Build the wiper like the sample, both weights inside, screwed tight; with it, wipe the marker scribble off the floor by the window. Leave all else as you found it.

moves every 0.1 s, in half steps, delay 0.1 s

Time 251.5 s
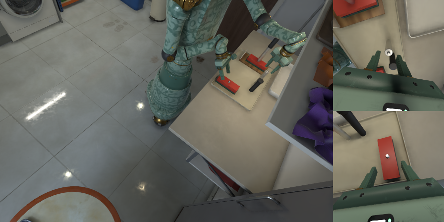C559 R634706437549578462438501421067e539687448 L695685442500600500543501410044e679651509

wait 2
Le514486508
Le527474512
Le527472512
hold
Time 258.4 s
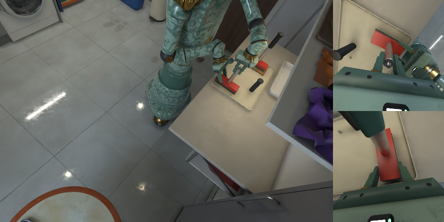C559 R634714437549578461438500422050e537686446 L641689431501600500413500549024e667653496

L496502503500612500500e502500501
L496502503500612500500
L496502503500612500500e497502501
L496502503500612500500
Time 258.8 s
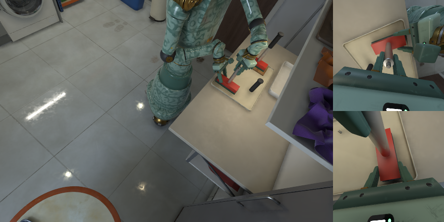C559 R634714437549578461438500421050e537686446 L641689431500600500477500597024e667653496

L496502503500612500500e496504500
L496502503501612498500e503498499
L496502503500612500500
L498502504500612500500e503498499
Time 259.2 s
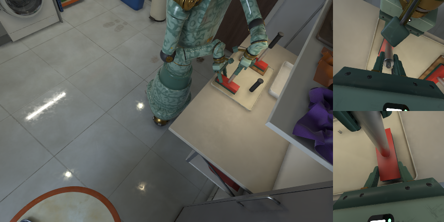C559 R634714437549578461438500421050e537686446 L641689431500600500557500582024e667653496

L498502504501612498500
L498502504501612498500e502498501
L498502504501612498500
L498502504501610498500e500502500
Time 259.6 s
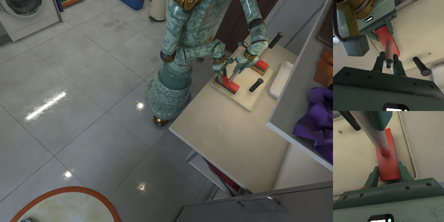C559 R634714437549578461438500421050e537686446 L641689431500600500599500513024e667653496

L499502502501612498500
L499502502500604500500
L501502503500564500500
L501502503500524500500
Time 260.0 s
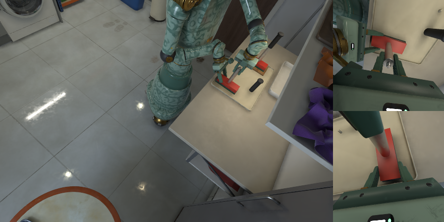C559 R634714437549578461438500421050e537686446 L641689431500600500578500437024e666654496

hold
hold
L499502502501456498512
L499502502500410500500
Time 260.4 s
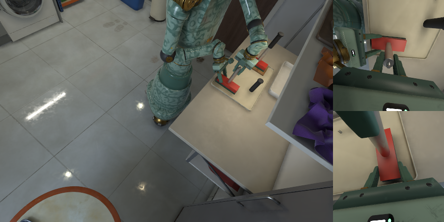C559 R634714437549578461438500421050e537686446 L641689431500600500571500430024e666654496

L502500501500394500500
L500498500500394500500
L500500500500394500500e512484499
L500500500500394500500
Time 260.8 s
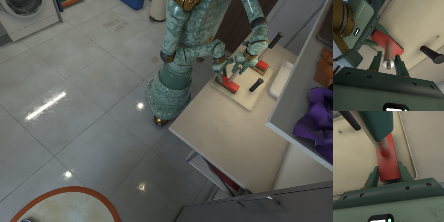C559 R634714437549578461438500421050e537686446 L641690431501600500600499494036e670650495

L500498500500394500500
L500498500500394500500
L500500500499394502500e510486498
L499500502500394500500
